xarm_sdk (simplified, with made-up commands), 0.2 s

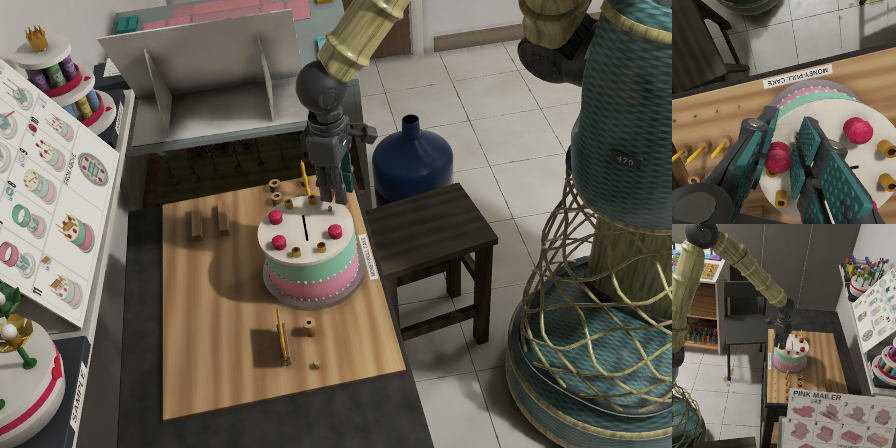R 587 -391 175, -1 -1 -100, 94 34 -2, 23. Camera 1337 366 1104, -50 -52 -69, -64 76 -11
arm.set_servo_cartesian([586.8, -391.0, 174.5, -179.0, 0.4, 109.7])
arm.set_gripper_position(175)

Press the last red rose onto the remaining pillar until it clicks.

arm.set_servo_cartesian([597.6, -379.8, 168.9, -179.5, 0.2, 109.6])
arm.set_gripper_position(99)
